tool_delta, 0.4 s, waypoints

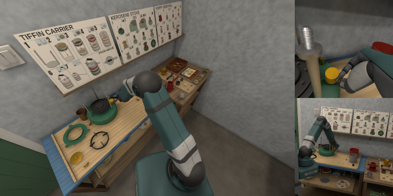R -271 670 563, -52 85 -3, -5 0 100, 0, tips 17 40 121, 17 53 122, 6 45 62. Base. Camera 773, 0 75 66, 100 0 0

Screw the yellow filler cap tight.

R500500501500500500505t498489503i499511503m500498504 B500500500
